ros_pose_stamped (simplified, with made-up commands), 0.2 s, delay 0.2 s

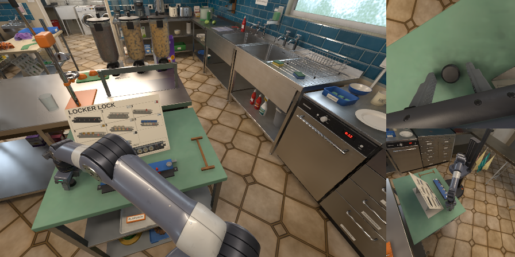R 603 448 22, 13 32 -94, 93 -38 0, 56. Base. Camera 17 120 693, 67 -31 -67, -42 -91 0
pose: {position: {x: 0.6034, y: 0.4482, z: 0.0215}, orientation: {x: -0.816, y: -0.550, z: -0.148, w: 0.097}}
gripper: {position: 0.0555}
base: {forward: 0.0000, left: 0.0000, turn_left: 0.000}

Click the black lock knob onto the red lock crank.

pose: {position: {x: 0.6034, y: 0.4482, z: 0.0213}, orientation: {x: -0.817, y: -0.550, z: -0.146, w: 0.097}}
gripper: {position: 0.0031}
